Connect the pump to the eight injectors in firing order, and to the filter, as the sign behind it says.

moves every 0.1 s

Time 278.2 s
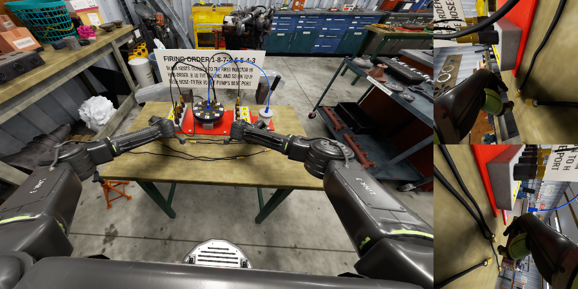C550 R558637373577564492512498599014t515526624i515568625m506544574r490540566l478539560e573581302 L416636381423564506493502400015t515474624i515432625m506456574r490459566l479461559e404582297 E503549

R498508499
R498507499501500500500
R499506499
R499505499
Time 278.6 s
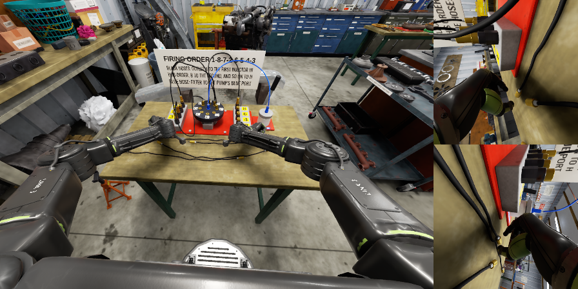C550 R557640373577564492513497599014t515526624i515568625m506544574r490540566l478539560e571583301 L416636381423564506493502400015t515474624i515432625m506456574r490459566l479461559e405582297 E503549

R501504500
R502501503
R502499505
R501498507e491496503
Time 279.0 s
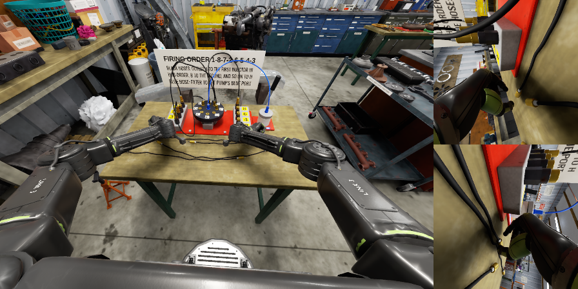C550 R558641375577564492513497599014t515526624i515568625m506544574r490540566l478539560e569584301 L416636381423564506493502400015t515474624i515432625m506456574r490459566l479461559e404582297 E503549

R501498507
R501499507
R502500505
R501499502
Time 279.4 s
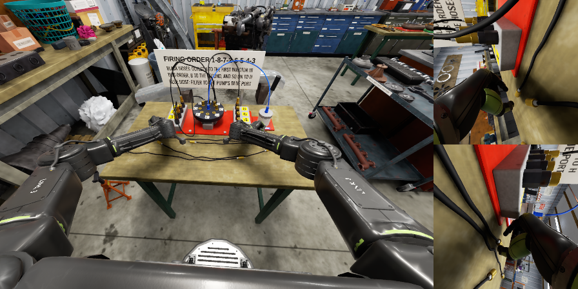C550 R558641378576564492513497599015t515526624i515568625m506544574r490540566l478539560e567583302 L416636381423564506493502400015t515474624i515432625m506456574r490459566l479461559e405582297 E503549

hold
Ri500499500
Ri499499500
R502499498500499500500 L500499499
